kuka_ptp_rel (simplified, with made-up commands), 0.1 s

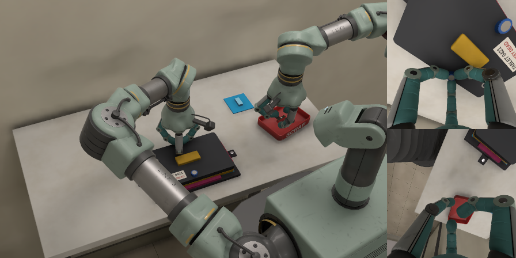R joints 122 38 -102 125 -96 99 -119, 372 -148 120, 0 0 -100, 99 -16 0, 9, tips 0 0 147, 17 9 108, -16 10 108. L joints 110 21 -112 95 -98 90 -168, 509 82 39, 0 0 -100, -88 48 0, 12, tips 0 14 132, 12 -7 132, -12 -6 132. Torso joints 251. Base. Camera -311 568 1081, 58 -38 -72, -53 -85 1

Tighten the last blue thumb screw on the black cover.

R: GRIP(9.5)
L: GRIP(0.0)
